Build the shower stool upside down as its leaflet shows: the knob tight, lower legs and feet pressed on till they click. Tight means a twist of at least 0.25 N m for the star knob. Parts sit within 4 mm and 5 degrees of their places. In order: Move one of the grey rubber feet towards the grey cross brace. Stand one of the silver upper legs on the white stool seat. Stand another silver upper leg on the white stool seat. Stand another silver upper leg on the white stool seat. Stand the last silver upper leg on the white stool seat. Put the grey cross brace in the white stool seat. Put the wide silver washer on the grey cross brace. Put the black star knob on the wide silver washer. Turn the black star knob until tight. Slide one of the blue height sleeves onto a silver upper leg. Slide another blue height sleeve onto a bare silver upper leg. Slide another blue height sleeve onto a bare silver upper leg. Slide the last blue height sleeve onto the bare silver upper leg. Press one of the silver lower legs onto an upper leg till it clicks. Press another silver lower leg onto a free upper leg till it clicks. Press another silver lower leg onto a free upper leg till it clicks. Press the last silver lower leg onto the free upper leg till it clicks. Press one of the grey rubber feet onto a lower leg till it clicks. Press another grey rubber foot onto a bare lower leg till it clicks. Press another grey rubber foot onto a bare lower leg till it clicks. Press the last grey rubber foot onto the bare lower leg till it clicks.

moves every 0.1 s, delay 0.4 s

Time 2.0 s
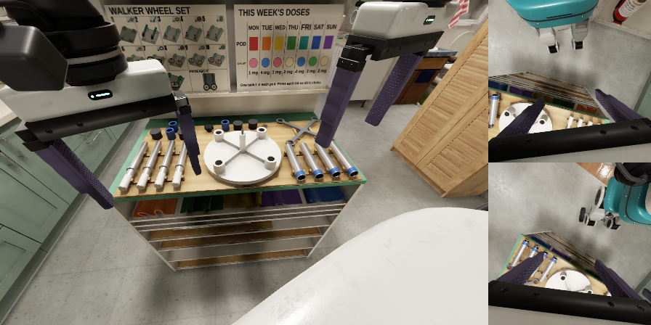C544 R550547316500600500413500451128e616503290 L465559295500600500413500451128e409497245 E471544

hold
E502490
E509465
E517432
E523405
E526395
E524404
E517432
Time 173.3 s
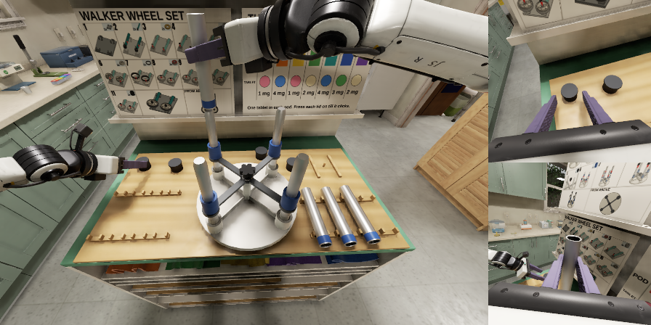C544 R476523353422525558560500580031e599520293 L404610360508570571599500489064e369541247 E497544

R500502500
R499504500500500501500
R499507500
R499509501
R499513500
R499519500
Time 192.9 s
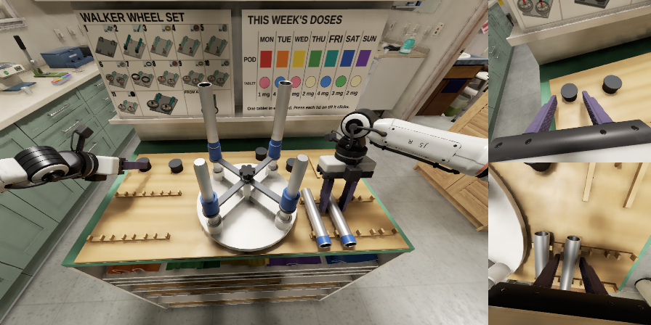C544 R569620320501597474600500504043e617548281 L404610360508570571599500489064e369541247 E497544

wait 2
R500498500
R500494500
R500484500501499501500
R499473500502498502500
R496463500505496504500
R493457499508493507500
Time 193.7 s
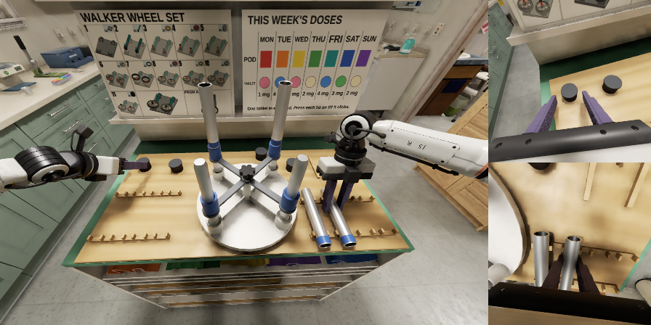C544 R569620320501597474600500504030e617547281 L404610360508570571599500489064e369541247 E497544

R490454496509491509500
R487453495510490510500
R483454493511490511500
R481456492511490511500
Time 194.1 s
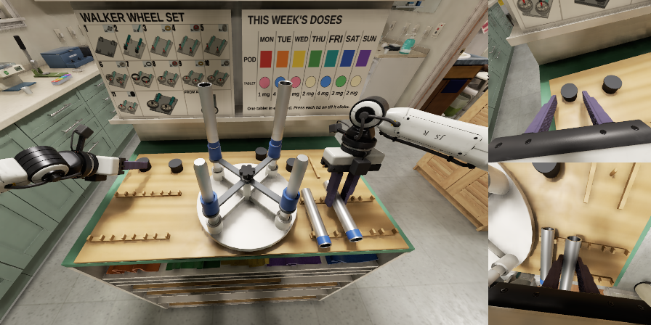C544 R568607320497598480599504509030e621542277 L404610360508570571599500489064e369541247 E497544

R479458491511489511500e508489487
R477459491510490511500e507490489
R474459491510490511500e505492492
R473461490511490511500e503491493
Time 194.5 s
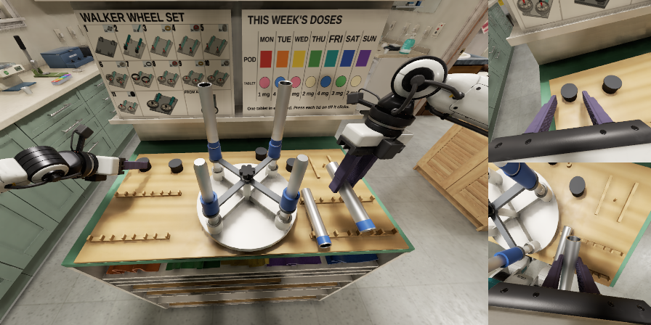C544 R562587318484599496595517526030e627537270 L404610360508570571599500488064e369541247 E497544

R471463490511490511500
R470464491511489511500
R468465492511489511500
R466466492511490511500
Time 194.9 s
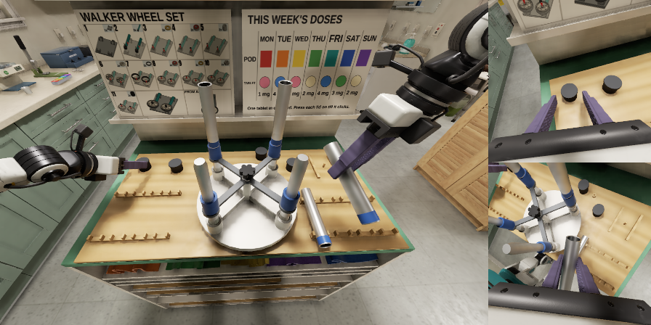C544 R551568314468594509586525544030e629533266 L404610360508570571599500489064e369541247 E497544

R464468492511490511500
R462469493511490511500
R461471495511490511500
R460473495511489511500
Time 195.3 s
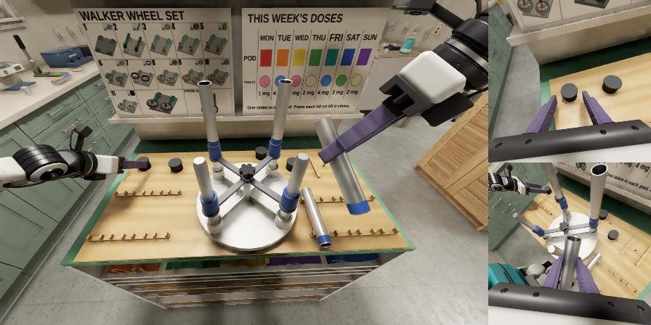C544 R538552310451585518573529562030e628530267 L404609360508570571599500489064e369541247 E497544

R458475496511489512500
R457477497511490512500
R457479498512490511500e487499516
R458480498512490511500
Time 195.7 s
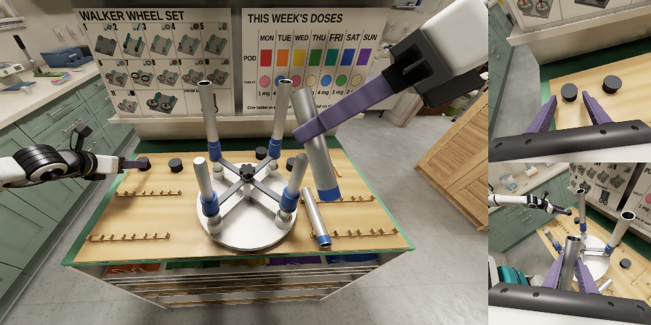C544 R523540307437575522560528575030e626529271 L404609360508570571599500489064e369541247 E497544

R459483499511490511500
R460487500511490511500
R464490501511490511500
R468493501511490511500
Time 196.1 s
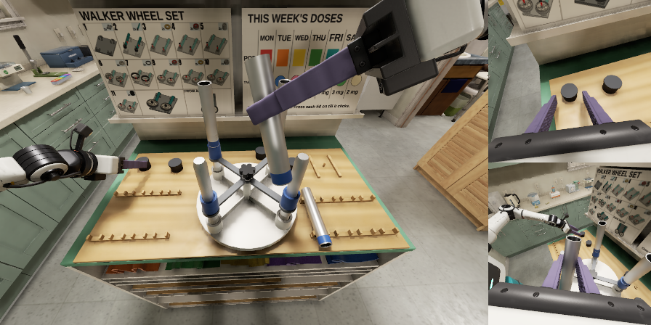C544 R504530305422559523543522588030e620528278 L404610360508570571599500489064e369541247 E497544

R476497500511491511500
R484501500510492510500
R491502500506494506500
R496501500503497503500
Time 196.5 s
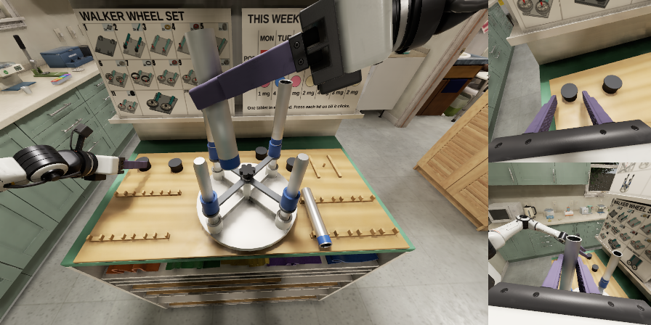C544 R485523305410540517523511597030e611534288 L404610360508570571599500489064e369541247 E497544

hold
hold
hold
hold
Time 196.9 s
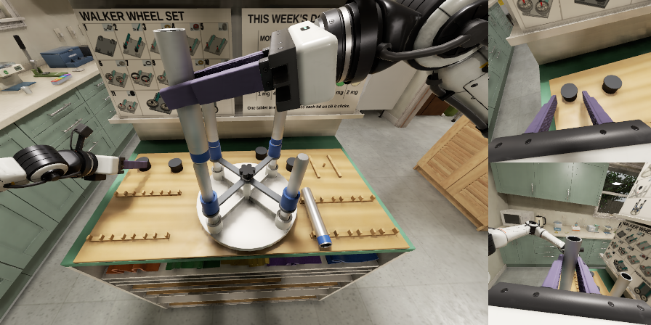C544 R478523305404527511512501599030e609540289 L404610360508570571599500489064e369541247 E497544

hold
R500502500
R499504500
R499507499
R499509499
R500514500
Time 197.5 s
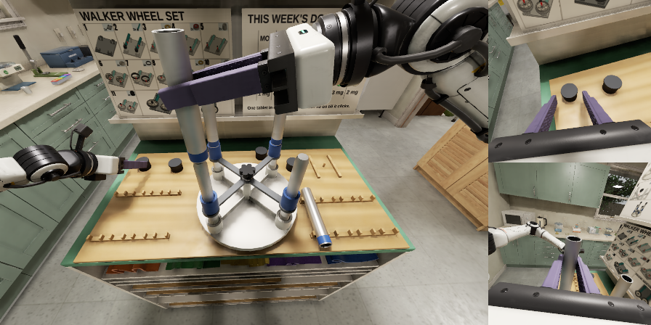C544 R478524305404526511512500599030e609541289 L404610360508570571599500489064e369541247 E497544

R500519500
R500525500
R500530500
R500531500e505514493
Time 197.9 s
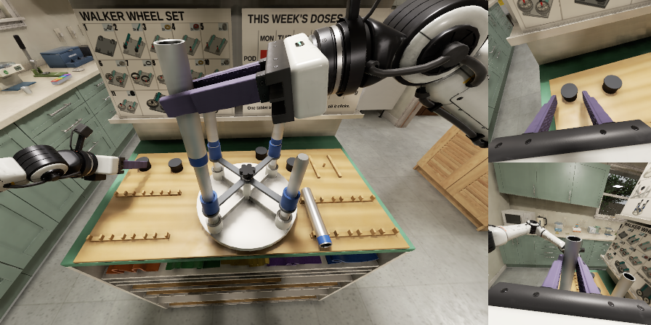C544 R478527305404526511512500599030e610543288 L404610360508570571599500489064e369541247 E497544

R500531500e505513493
R500528500e506514493
R500525500e504512494
R500520499
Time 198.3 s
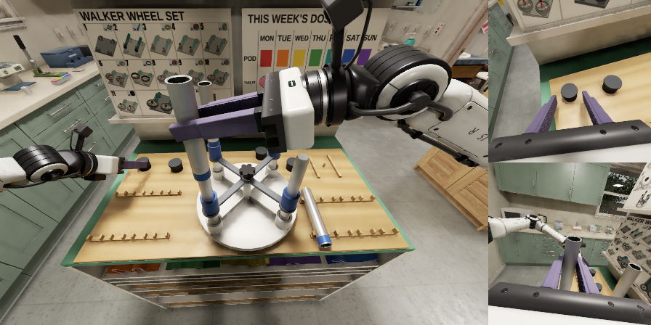C544 R478537305404526511512500599030e611548286 L404610360508570571599500489064e369541247 E497544

R500514500
R500509500
R500507500
hold
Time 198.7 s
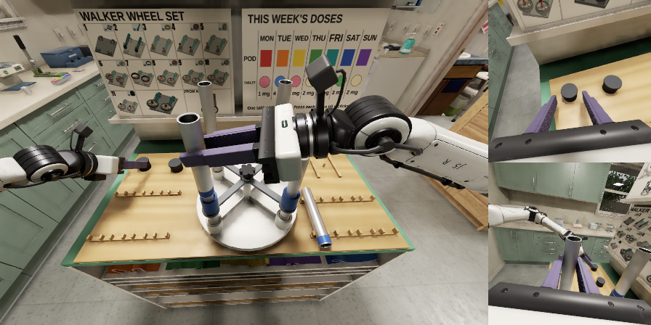C544 R478550305404526511512500599030e613554283 L404610360508570571599500489064e369541247 E497544

hold
R499504500
R499501500
hold
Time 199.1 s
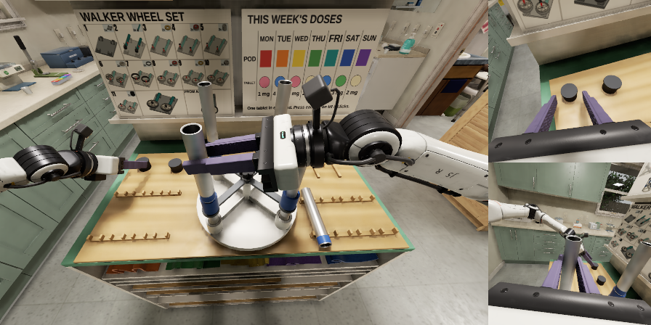C544 R478553305404525512512500599030e614556283 L404610361508570571599500489064e369541247 E497544

hold
R500501500500499499519
hold
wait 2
R500499500500500500500
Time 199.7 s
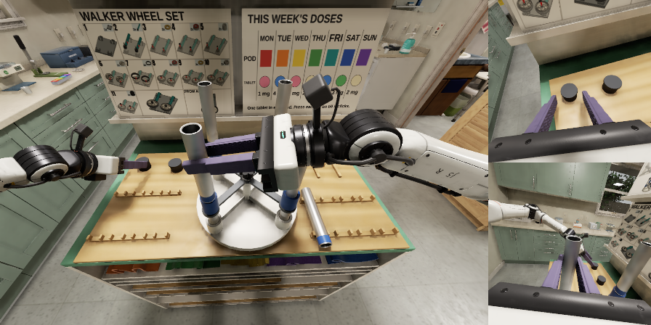C544 R478553305404526511512500599030e613556283 L404610360508570571599500489064e369541247 E497544

R503498500
R508497499
R518495498
R527493499499501499500
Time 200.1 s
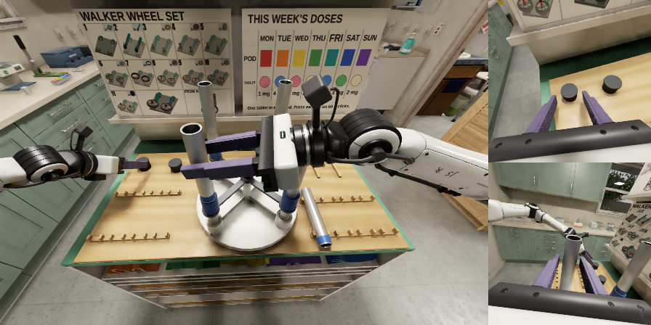C544 R478553305404526511511500599049e613556283 L404610360508570571599500489064e369541247 E497544

R529494506496504496500
R527496513493506494500
R525500520491508492500
R524504524490510491500
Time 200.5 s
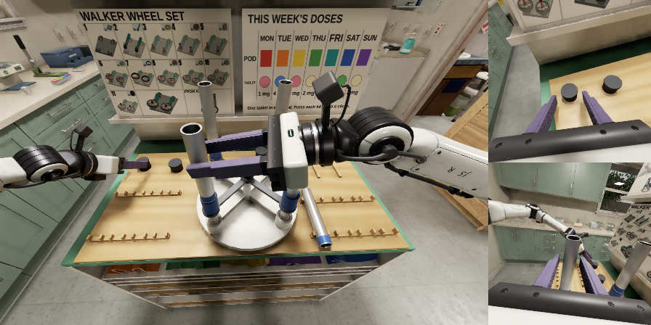C544 R484551305404526511512500599049e619554277 L404610360508570571599500489064e369541247 E497544

R524506524490511490500
R525508522489511490500
R525511520489511490500
R526513517490511489500
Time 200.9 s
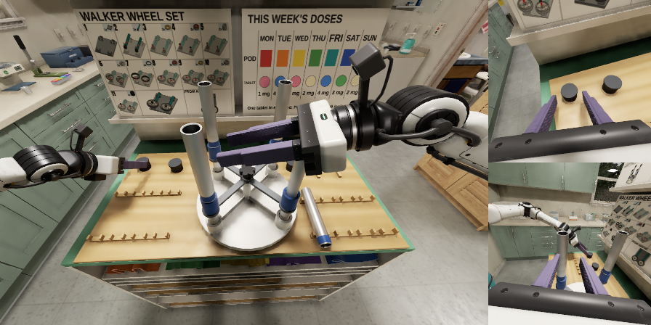C544 R496550311409537517522509597049e624548273 L404610360508570571599500489064e369541247 E497544

R526514514490511489500
R526515512489511490500
R526517510489511490500e502490499
R526518508489511489500
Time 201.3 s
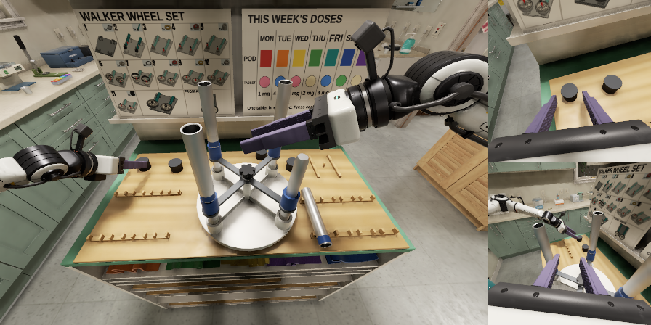C544 R507554321419554524540520589049e625543273 L404610360508570571599500489064e369541247 E497544

R525519506490511489500
R525521504490510490500
R525521503489510490500
R524522502489511490500
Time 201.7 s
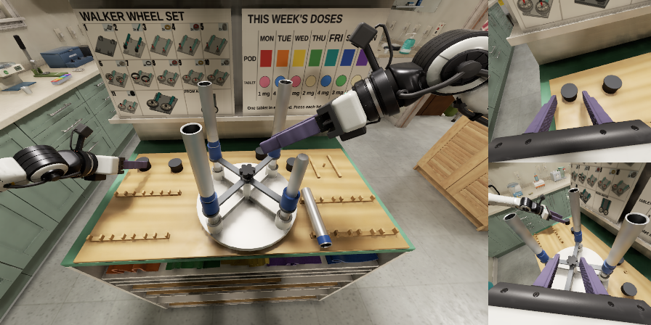C544 R518561325433570526558526577049e625539273 L404610360508570571599500489064e369541247 E497544

R523522501490511489500
R523523499490511489500
R522523498489511490500
R521524497489511490500
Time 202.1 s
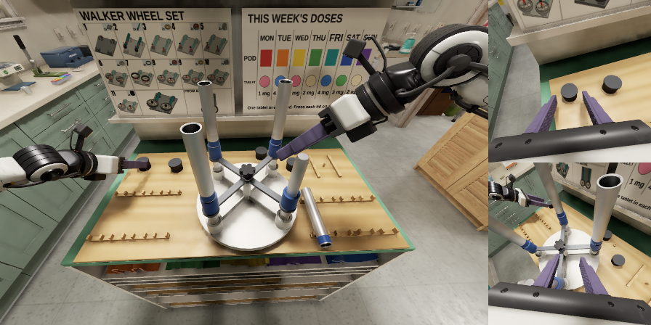C544 R529570327449583523573528562049e624538274 L404609360508570571599500489064e369541247 E497544

R520525497489510489500
R518525496489510489500
R517526496489511490500
R516527495490511490500
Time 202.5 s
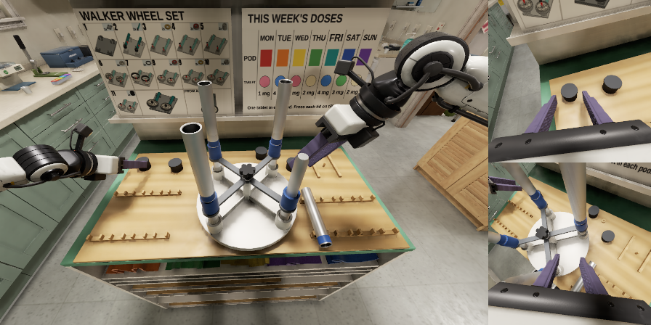C544 R538579327464592517585525546049e623538275 L404609360508570571599500489064e369541247 E497544

R514527495490511490500
R511527494490510490500e488502512
R509527494490509490500
R507524495492509491500
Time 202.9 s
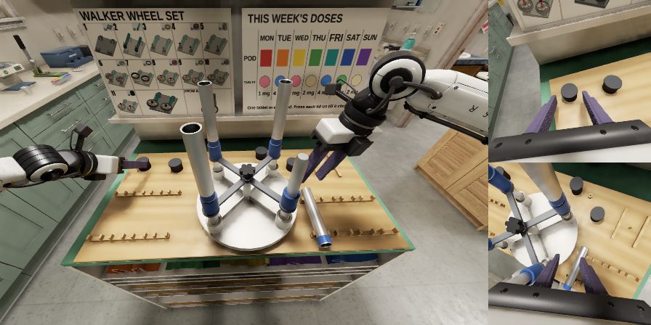C544 R547590325481598506594517528049e620539279 L404610360508570571599500489064e369541247 E497544

R504517496494506494500
R502509498497503497500
R500504500
hold
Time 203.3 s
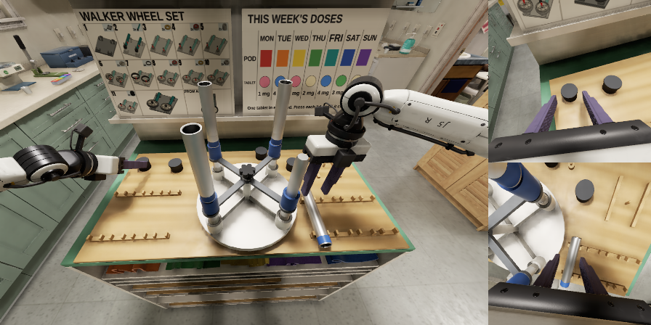C544 R552604323497599490600504509049e614541285 L404610360508570571599500489064e369541247 E497544

hold
hold
hold
R500503499
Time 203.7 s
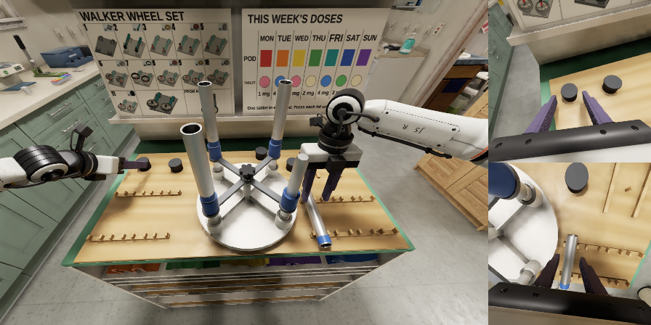C544 R553608322501599486600500505049e612542286 L404610360508570571599500489064e369541247 E497544

R500508498
R500517497
R501523497
R501523497
R500518498500500500460
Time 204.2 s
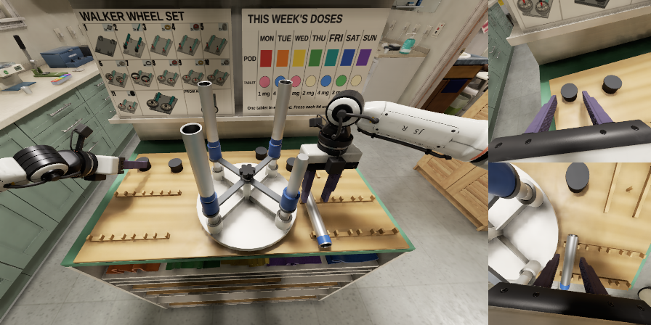C544 R553609321501599487600500505049e613543286 L404610360508570571599500489064e369541247 E497544

R499512499500500501460
R500507499500500500460
R501503499500500500463
hold
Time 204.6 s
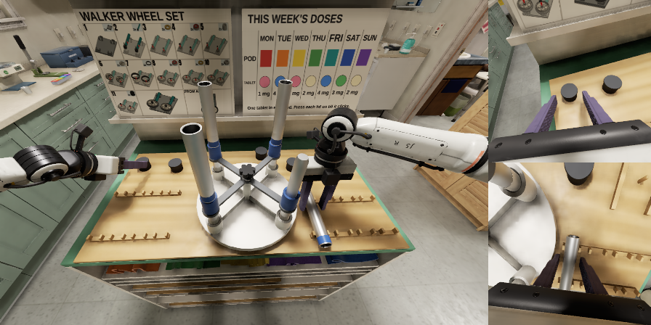C544 R553619320501599486600500505049e613547285 L404610360508570571599500489064e369541247 E497544

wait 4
R500499500
R500495500
R499485500501500501500
R499474500502498502500
R498467500505495504500
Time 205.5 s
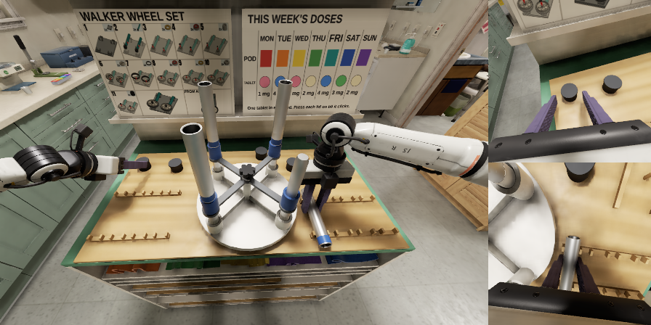C544 R553620320501599486600500505031e613547285 L404610360508570571599500489064e369541247 E497544

R496463501508493507500
R494461500509491510500
R493460499510490511500
R492460499511490510500
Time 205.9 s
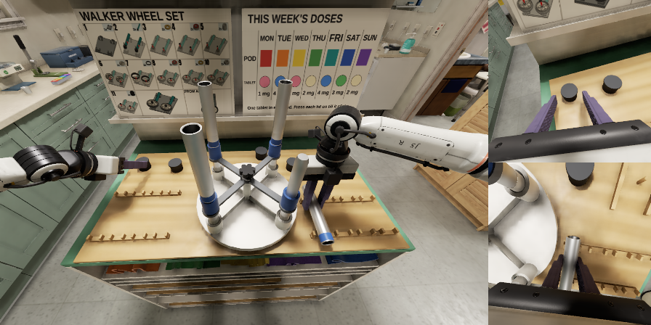C544 R553612320499599489600502507031e616544283 L404610360508570571599500489064e369541247 E497544

R490459498511490510500e515489482
R490459497511490511500e513488481
R490459497511490511500
R490459496511490511500
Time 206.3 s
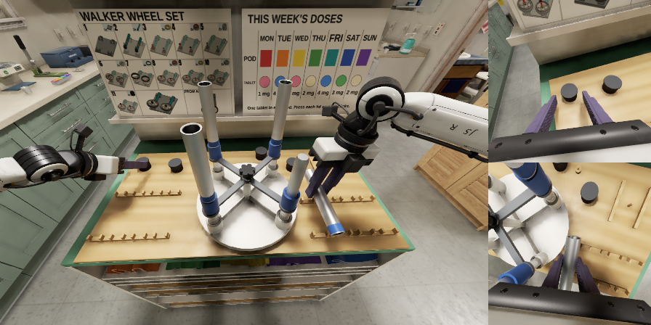C544 R550595320485599503596514522031e623539276 L404610360508570571599500488064e369541247 E497544

R489458496511490511500
R489459496511490511500
R489459496511490511500
R489460495511489511500
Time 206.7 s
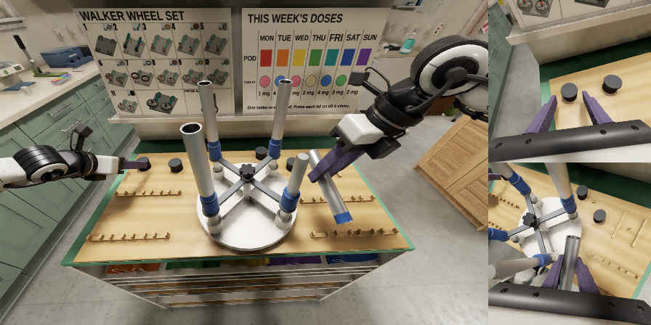C544 R546576319468593517589524540031e629535267 L404609360508570571599500489064e369541247 E497544

R489461495511489511500
R489462495511490511500
R488464495511490511500
R488467495511490511500
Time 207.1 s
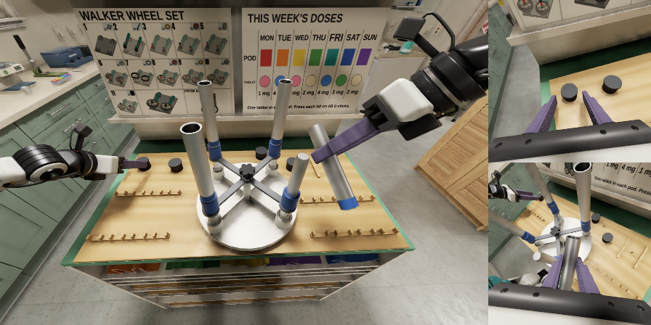C544 R541558317450582526577529557031e632534261 L404609360508570571599500489064e369541247 E497544

R489469495511490511500
R489471494511490511500e504500489
R489474494511490511500e504500489
R489477494511490511500
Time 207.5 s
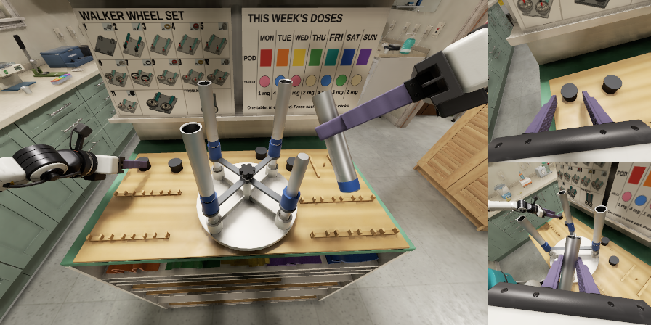C544 R536541314433568529561529574031e634534257 L404609360508570571599500489064e369541247 E497544

R489480494511490511500
R490484495512490511500
R491488495512490510500
R492492495511490510500
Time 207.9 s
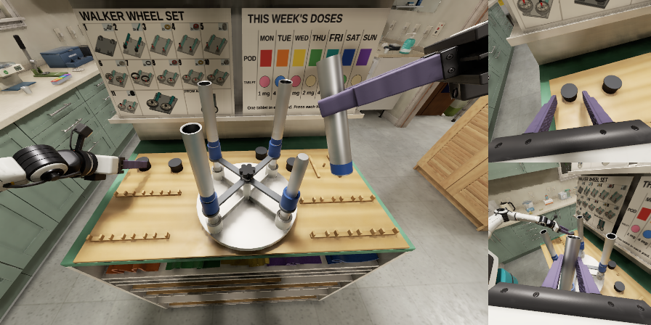C544 R531529312418551528545524586031e636535252 L404610360508570571599500489064e369541247 E497544

R494495495511490511500
R495499496510490510500
R497501497509491509500
R498501498507494506500
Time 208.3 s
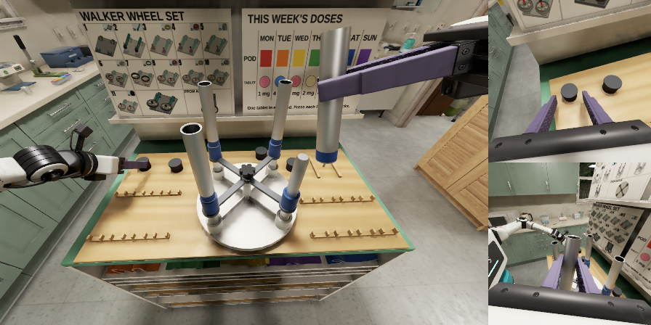C544 R527523310409534523530515594031e637537250 L404610360508570571599500489064e369541247 E497544

R499501499504497503500
hold
hold
hold
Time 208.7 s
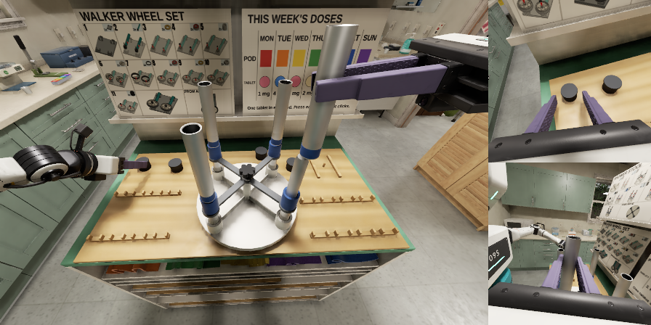C544 R525523308402516512513503599031e637540248 L404610360508570571599500489064e369541247 E497544

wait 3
R500502500
R500504500
R500506500501500500500
R500509500
